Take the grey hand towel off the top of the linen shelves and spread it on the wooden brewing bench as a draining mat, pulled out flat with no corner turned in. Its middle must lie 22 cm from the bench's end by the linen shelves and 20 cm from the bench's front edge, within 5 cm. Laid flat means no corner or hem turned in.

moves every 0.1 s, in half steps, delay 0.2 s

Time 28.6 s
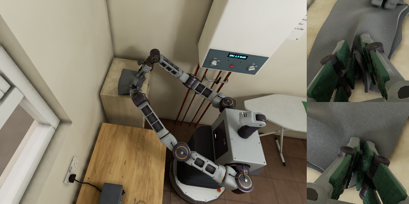C555 R495748489455589502506501600007e602756484 L487747453478553582596500526017e565739331

L504498495500500500494
hold
hold
hold
hold
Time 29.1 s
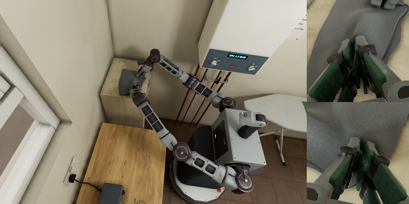C555 R495748490455589502506501600007e602756484 L487747453478552582596500526006e565739331

L502498495500500500490
hold
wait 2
R500494496 L502488495
R501478494502500501500 L503476493
R501456489503500503500 L505460489502500501500
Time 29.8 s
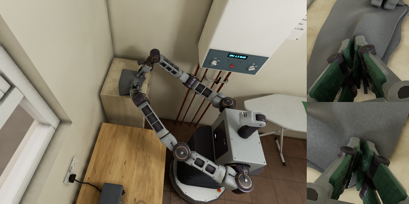C555 R495747489455589502506501600006e602756484 L486746453478552582596500526005e565738331

R501436487502500505500 L506448487
R502428486500500504500 L507442485
R504430486500500504490 L508444488503502499500
R502446490 L507458490
R502464492501500503500 L506472492502500501500
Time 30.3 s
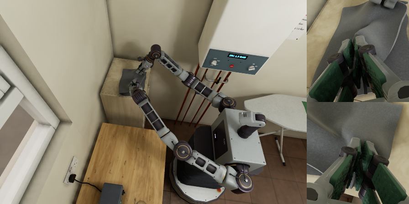C555 R495732487452588502506500600004e598748482 L486734451478551583597499526005e565732331

R501482494
L502494495
L504496495
R503496499
hold
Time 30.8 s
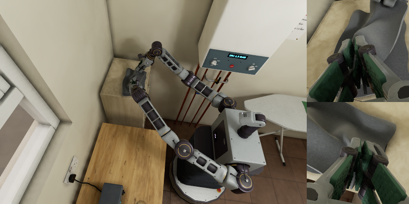C555 R495728486451587503506500600004e597746481 L486730450478551583597499526005e566730331

hold
L508498493
L509498491
hold
hold
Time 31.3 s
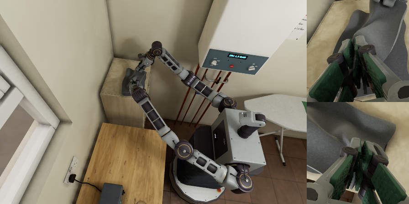C555 R495728486451587503506500600004e597746481 L486730450477551583596500526005e566730331

hold
hold
R502488490501500503500 L504492491
R499476482500500504500 L501486483
R496456470501500512500 L501474470504500502500
R496440456501500516500 L499464458
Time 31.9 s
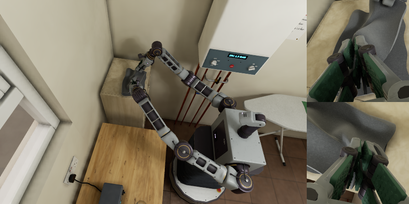C555 R495727485450586503506500600004e597745481 L486730449478551583596499526005e565730329

R493424444502500521500e481488480 L495456449504502500500
R491414439502500525500 L495448445506502501500
R489412438502500525500 L495448445506500501500
R489414438502500525500 L495450445505500502500
R487418437500500524500 L493450444505500502500
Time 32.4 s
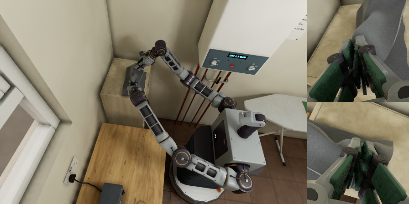C555 R492709472435576504506500600004e593741477 L484719438477547585596499526005e560730317

R484424433501500522500 L487454441504496500500
R474434427502502521500 L478458433503490499500
R465446422502504519500e465480451 L471462425502484501500
R457456416501504516500 L465466418500480500500
R452464412502504514500 L460470414498476499500
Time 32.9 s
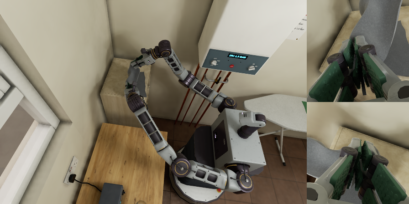C555 R486689454421561505507500600004e586734468 L479707421472544585595499532005e557728304

R454470413502504514500 L460474414498476499500
R457476412501502512500 L460480414500478500500
R459486411500500509500 L457488412500482500500
R461494407499496506500 L456496409498486499500
R465502405501494503500e486480449 L455502407498488499500
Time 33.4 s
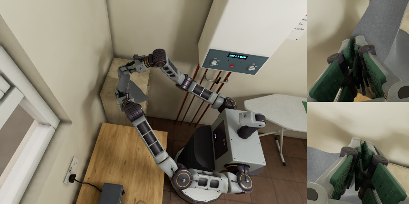C555 R473681433416553509510500599004e580728455 L468701401456544578587499549005e556725293

R465506403502492501500e488476448 L455504407498488499500
R467508404499492502500e483480437 L455506407498488499500
R467508404499492502500 L455506407498490499500
R467508404500492500500 L455508407498490499500
R468508406500492500500 L458508410498490499500
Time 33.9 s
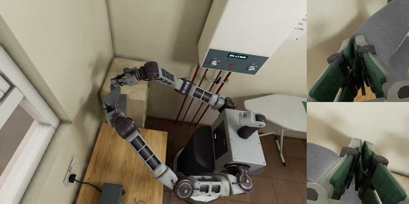C555 R462682406414551504505500600004e575722440 L454702375448546572581499559005e557726283

R474512413499494502500 L461512416498492499500
R477518421499494502500e501482441 L465516427498494499500
R480526434e502486448 L469524438500494500500
R486530445 L472530445
R490532454 L476532456
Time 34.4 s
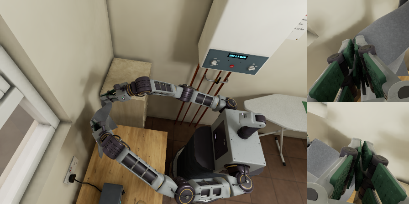C555 R452687379414551499499500600004e574715419 L440707350444548567576499565005e557726277

R493528462 L484524468499498502500
R497520477 L492516479
R501508487 L497508488
R503502497 L502502496
hold
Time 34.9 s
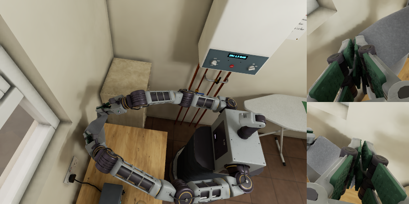C555 R449694368414551499498500600004e574717413 L434714340442547567575499566005e557728275

hold
hold
hold
hold
L505496504
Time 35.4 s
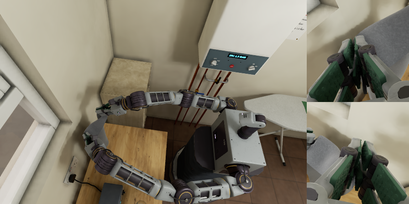C555 R448695368414551499498500600004e574717412 L434715339442547566575499566005e557728275

R508498506 L506496507
L505496509
hold
R505496502500498500500
R505496502
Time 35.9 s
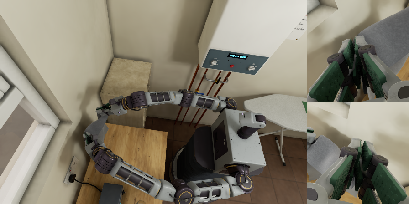C555 R449695368414551499498500600004e573717413 L434715340442547567575499566005e557728276

hold
L505496502
hold
hold
hold
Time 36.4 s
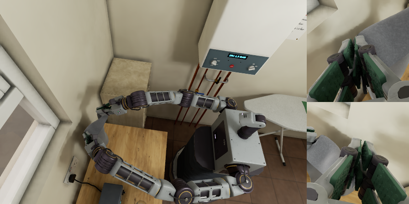C555 R449695368414551498498500600004e573717413 L434715340442547567575499566005e557728276

hold
hold
hold
hold
hold
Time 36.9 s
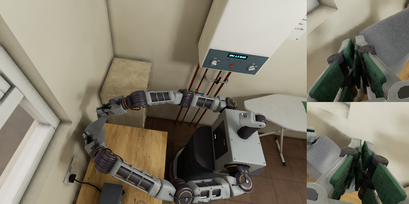C555 R449695368414551498498500600004e573717413 L434715340442547567575499566005e557728276

hold
hold
hold
hold
hold
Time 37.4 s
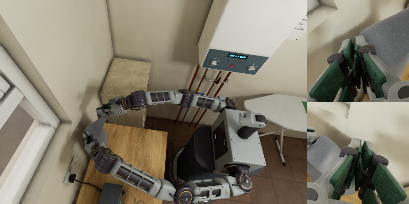C555 R449695368414551498498500600004e573717413 L434715340442547567575499566005e557728276

hold
hold
hold
hold
hold
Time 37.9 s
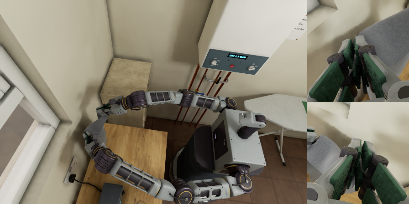C555 R449695368414551498498500600004e573717413 L434715340442547567575499566005e557728276

hold
hold
hold
hold
hold
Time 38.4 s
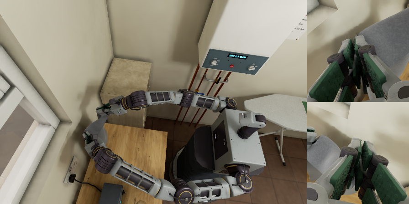C555 R449695368414551498498500600004e573717413 L434715340442547567575499566005e557728276

hold
hold
hold
hold
hold
hold
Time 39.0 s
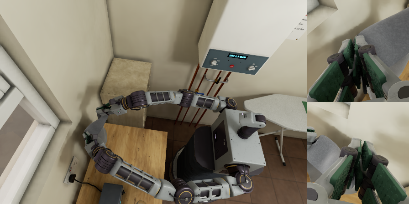C555 R449695368414551498498500600004e573717413 L434715340442547567575499566005e557728276

hold
hold
hold
hold
hold
hold
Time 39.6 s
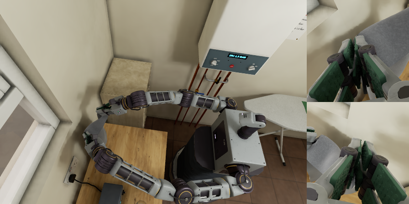C555 R449695368414551498498500600004e573717413 L434715340442547567575499566005e557728276

R511506501 L511506501498502499500
R516520499499502497500 L518518499497504497500
R525538498500502491500 L525536498494508495500
R536554492500502487500 L533552495490510493500
R548570491500504485500 L545564494488514492500
R557578491500504485500 L553570494487516490500
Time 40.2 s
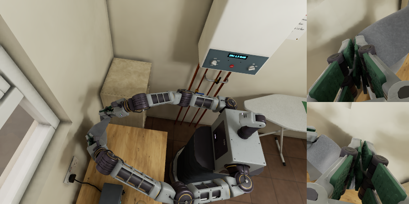C555 R454703367417556499499500600004e572723418 L438723339448553567579500562005e557733271

R564580490499504484500 L561572493487516490500e506546468
R569578490499504484500e493554519 L565570492486516492500
R571576489499504484500e497556516 L568566491487516494500
R570576490500504485500e500538524 L566564491487514494500
R570574490500504485500e502524529 L566562491488514492500
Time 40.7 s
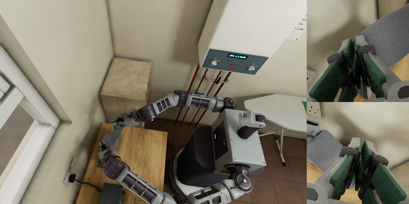C555 R469723363424565502503501600004e570736427 L452742337460563566586501552005e560744260

R570574490499504484500 L567562493488516492500
R570576490499504484500e505530522 L567566493485516493500
R570574490500506485500e505518522 L565564492485514493500
R573574489500504485500e505524518 L566562491487514494500
R570578490499504484500e505532513 L568566491488514492500
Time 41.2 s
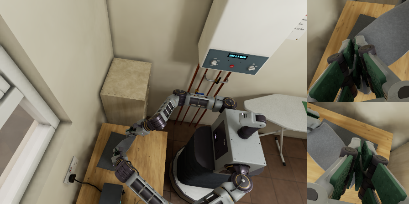C555 R490747360434575504507501600004e572746437 L472762333472574562592502540005e568753245

R569574490499506484500e506518516 L566562491488514492500
R570574490500504485500e506516516 L566562491487516494500
R573572489500504487500e506522511 L568560491487516494500
R575570490498504486500e506516511 L570556492487514494500
R579564490500504487500e506514511 L572546491489512495500
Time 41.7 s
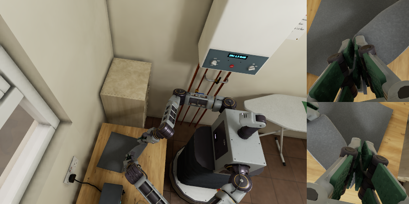C555 R509768356444583506511500599004e574753442 L490781330484582556596501527005e575759236

R581558491499504488500e504504511 L577536489489512495500
R584556490499504488500e503502508 L582530489489510495500
R586552491499502488500e503498508 L582524489490510498500
R576548493500502491500e502494510 L572522491492508498500
R562544495501502494500e501502503 L560520494495506498500
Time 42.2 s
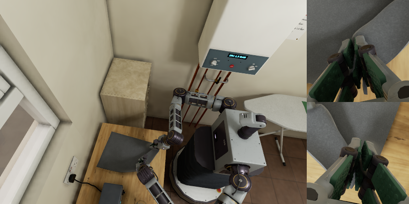C555 R529784353452588506513501599004e575755446 L509791327491587549598500519005e582761229

R546540497500502496500 L543518498
R529532498 L528512497498504499500
R518520499 L516506499
R511510501 L509502500
R506502501501500498500 L504500502
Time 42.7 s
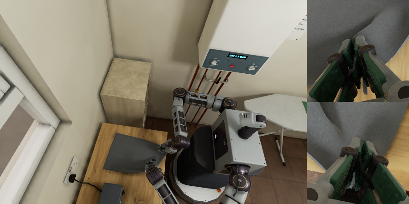C555 R542796351455589506515500599004e576757447 L522796325493588546599500515005e590761222

hold
hold
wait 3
R499498502 L500496500
hold
hold
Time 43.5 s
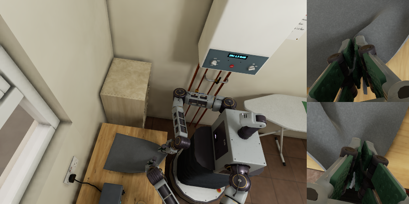C555 R542797351456590507515500599004e576758447 L522797325494588546599500515005e590761222

hold
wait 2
R502508501 L502508501
R502526501 L502526501
R502534501 L501534503
R501528503 L502528501
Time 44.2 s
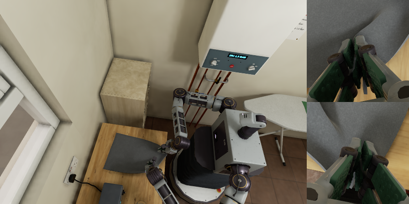C555 R542799351456590507515500599004e577759447 L521799325494588546599500515005e590761222

R504514506500500500516 L508516502498500499519
R504498515 L516502503
R503494521500500500531 L523498506500500500537
R503496521 L525496507
R504498520500500500520 L524498505500500500529
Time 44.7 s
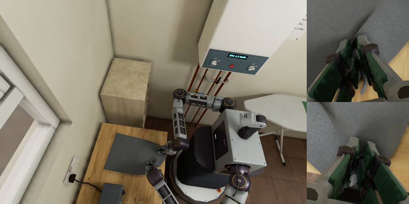C555 R542803353456590507515500599024e578760449 L523803325494589546599499515026e592762221

R504500520 L524500505
R504500520500500500524 L523502506500500500532
R504502520 L524502509
R501502516 L518502508
L509500504
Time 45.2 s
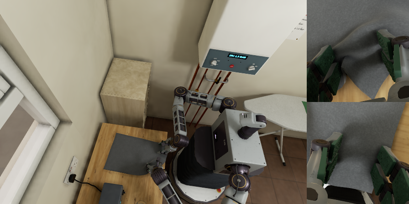C555 R543803358456590507515500599068e580760454 L530804327494588546599499515080e594762219

R501500507 L502500496
R503500512 L501500489
R503500521 L500500485
R505500527 L500500480
R505500527 L498500475
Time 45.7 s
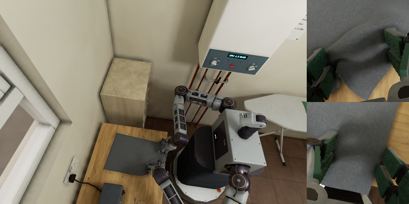C555 R543804361456590507515500599069e581760457 L531805326494588546599499515084e596761218

R503500528 L498500475
R503500521 L499500482
L500500491498500499500
hold
hold
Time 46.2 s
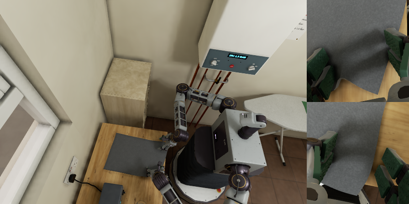C555 R544804367456590506515500599070e584760462 L530805320494588546599499515085e599760216

hold
hold
R501480503 L504478502
R501458503 L504458502
R502448501 L503448503
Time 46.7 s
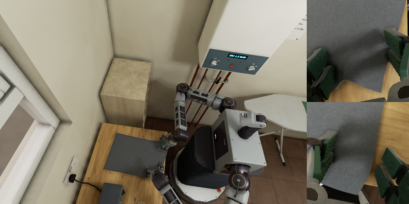C555 R544804367456590506515500599070e584760462 L530805320494589546599499515084e599760216

R504454502 L503452503
R502470501 L501470503
L501488503
hold
hold
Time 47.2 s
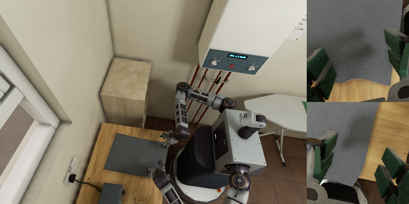C555 R544794367456590507515500599069e583756462 L530795320494589546599499515084e598758216

R488498503 L486496502500496500497
R465496504499498502494 L466496507500488500491
R435496508499494502500 L440494510502480501500
R414494511499494502492 L419492514501472503492
R405494511498494504500 L410492514501468503500
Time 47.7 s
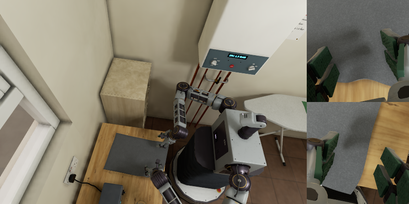C555 R536794368455589506513500599063e583756461 L523795321490588546597499523075e594759219

R404494509498492504495 L407492515501468503493
R403492510500492504500 L407492515501468503500
R403492510500492504495 L410492514501468503492e452500546
R403492510500492504500 L408490513501466503500
R403492510500492504495 L408490513500466504493
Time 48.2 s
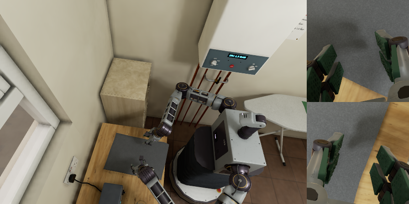C555 R508793370454589503506500600048e580754458 L497794325477588541586499551055e581762231

R401494510498492504500 L407492515501466503500
R401494510498492505495 L406492514501466503493
R403492510499492506500 L408490513500468504500
R405492510499492506497 L413492513500468504495
R419500509500492504500 L424500512501472503500
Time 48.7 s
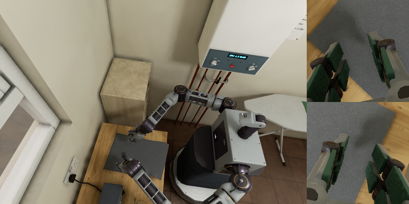C555 R483792373452588500500500600039e577752450 L473792328465587534568499573041e571761243

R439512507500494504500 L443512509501478503500
R467528505 L469526506500486504500
R490540502 L490538502
R500534500 L500534500
R503520499 L503522499
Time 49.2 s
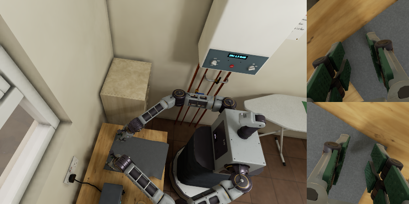C555 R466798374450587498495500600036e573753439 L456798331458587527553499585037e563761257

R504510502 L503508499500500500500
R504502502
hold
hold
L504498502
R502502501 L504502502
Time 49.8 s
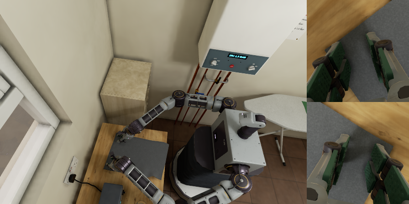C555 R466802374450586498495499600036e574755439 L456801331458587527553499585037e564762257

R502506501 L502506501
R504506502 L502506501
R504502502
L502500501
R502502501 L499500502
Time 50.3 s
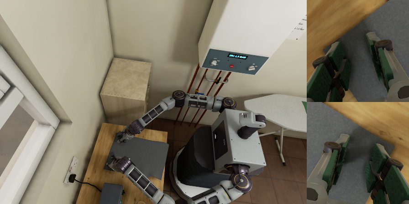C555 R466803374450586498495500600036e574756439 L457803331458587527553499585037e564763257

R489502504 L493500501
R478500505 L484500501
R473502507 L479500502
R472502509 L481500502
R483500508 L488500501
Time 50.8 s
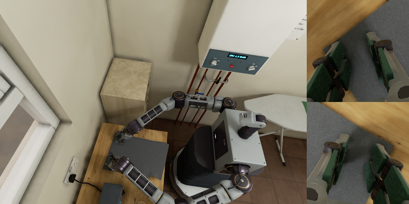C555 R462803375450587497494500600036e573755437 L454803331458587527553499585037e563763259

L497500501
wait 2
R501502503
L497502501
L493502501
L491502500
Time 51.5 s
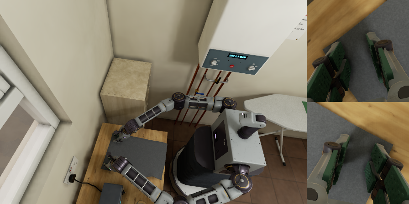C555 R459803375450586497494500600036e572755433 L452803331458587527553499585037e562762262

L491502500
L491500500
L493500501
L496500500
hold
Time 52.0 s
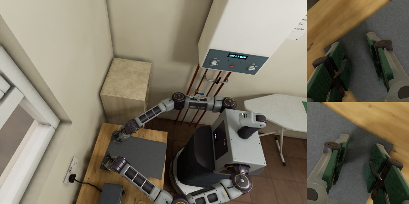C555 R459803375450586497494500600036e572755433 L449803331458587527553499585036e561761265

hold
hold
R503490503 L503490499
R503476503 L503476499
R508454502 L507454499
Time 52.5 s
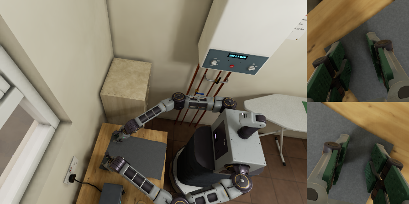C555 R459802375450587497494500600036e572754433 L448803331458587527553499585036e561761265

R517438501499500502505 L519436498501504503505
R535434505 L544430491503508503500
R554442507501502503511 L564438485505512504508
R568448505500502504500 L579446481506516505500
R574452505500502504505 L589448479508518506506
